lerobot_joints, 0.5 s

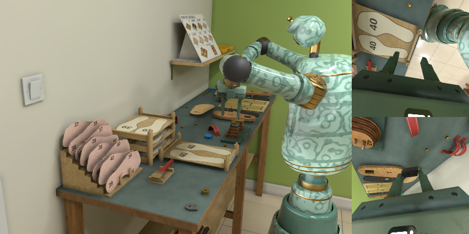R joints 119 28 -117 114 109 -109 -6, 502 -198 176, 40 -42 -81, 80 60 8, 39. L joints 122 43 -104 127 136 -98 26, 367 154 209, 0 -1 -100, -100 -8 0, 56. Torso joints 333. Base. Camera 39 1598 645, 36 -89 -30, -93 -38 2
{"right_j1.pos": 119.4, "right_j2.pos": 28.5, "right_j3.pos": -117.5, "right_j4.pos": 113.8, "right_j5.pos": 108.9, "right_j6.pos": -109.4, "right_j7.pos": -6.2, "right_grip.pos": 35, "left_j1.pos": 121.6, "left_j2.pos": 42.8, "left_j3.pos": -103.7, "left_j4.pos": 127.0, "left_j5.pos": 136.3, "left_j6.pos": -98.3, "left_j7.pos": 25.6, "left_grip.pos": 51, "t1.pos": 332.8, "forward.pos": 0.0, "left.pos": 0.0, "turn_left.pos": 0.0}

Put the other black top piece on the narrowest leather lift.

{"right_j1.pos": 120.9, "right_j2.pos": 39.7, "right_j3.pos": -115.5, "right_j4.pos": 117.9, "right_j5.pos": 109.3, "right_j6.pos": -96.8, "right_j7.pos": 21.7, "right_grip.pos": 26, "left_j1.pos": 111.2, "left_j2.pos": 51.4, "left_j3.pos": -110.9, "left_j4.pos": 128.2, "left_j5.pos": 118.3, "left_j6.pos": -92.2, "left_j7.pos": 32.9, "left_grip.pos": 45, "t1.pos": 332.8, "forward.pos": 0.0, "left.pos": -0.1, "turn_left.pos": 0.0}
